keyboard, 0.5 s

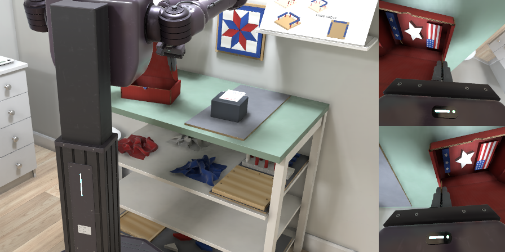R -48 585 1839, 10 93 36, -94 -3 34, 2. L -238 584 1889, 10 93 36, -98 3 17, 2. Base. Camera 730, 2 42 91, 100 -4 0

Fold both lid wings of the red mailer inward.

R> a6 f27 s21 i18 l5 x2 L> a5 f27 s20 i18 l5 x2
